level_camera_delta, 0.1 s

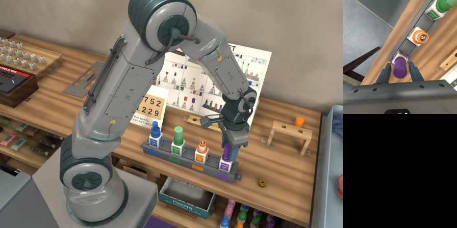R 179 718 601, 1 100 0, -27 0 96, 45. Base. Camera 832, 0 68 73, 100 0 0

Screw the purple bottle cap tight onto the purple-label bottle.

R500500500501501500481 B500500500
